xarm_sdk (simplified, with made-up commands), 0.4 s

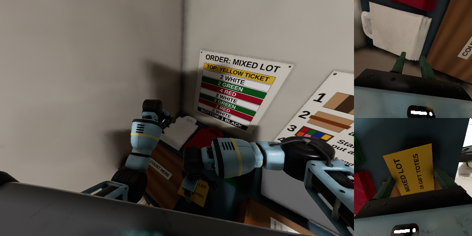R 296 -33 62, -9 -10 -99, -94 33 5, 99. L 563 154 139, 28 -14 -95, -84 45 -31, 38. Base. Head 9 41. Camera 94 12 650, 74 11 -66, 15 -99 0
right.set_servo_cartesian([296.0, -33.2, 62.1, 177.2, -7.3, -108.8])
right.set_gripper_position(769)
left.set_servo_cartesian([562.8, 154.1, 139.2, -161.7, 0.6, -118.0])
left.set_gripper_position(292)
base.move(0.0, 0.0, 0.0)
head.move(8.5, 41.3)

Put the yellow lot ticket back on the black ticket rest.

right.set_servo_cartesian([283.7, -56.0, 62.0, 177.5, -4.7, -125.7])
right.set_gripper_position(758)
left.set_servo_cartesian([562.8, 154.4, 139.0, -161.7, 0.6, -118.0])
base.move(-0.1, -0.1, 0.0)
head.move(8.7, 41.4)
